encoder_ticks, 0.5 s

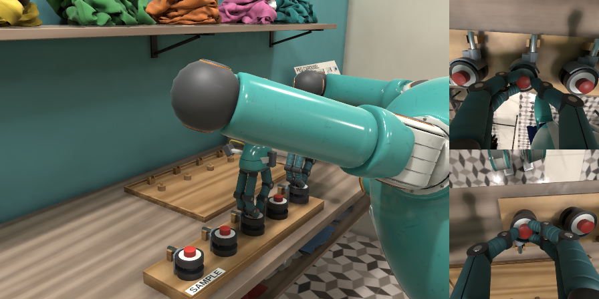R joints 110 47 -62 131 96 -96 29, 333 -34 84, 0 4 -100, 17 99 4, 12, tips 0 -15 145, 12 14 146, -12 14 146. L joints 128 75 -89 136 -77 80 -13, 367 163 81, 1 4 -100, -17 -99 -4, 15, tips 0 19 146, 12 -13 146, -12 -13 146. Torso joints 367. Base. Camera 33 912 468, 46 -84 -30, -88 -48 1
3305,2581,1347,3539,3145,956,2373,12,0,-15,145,12,14,146,-12,14,146,3507,2904,1039,3593,1167,2961,1895,15,0,19,146,12,-13,146,-12,-13,146,367,0,0,2048

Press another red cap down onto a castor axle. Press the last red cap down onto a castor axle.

3301,2581,1343,3540,3139,958,2373,0,0,-9,142,12,9,144,-12,9,144,3507,2903,1039,3592,1167,2962,1895,0,0,12,144,12,-9,145,-12,-9,145,367,0,0,2048
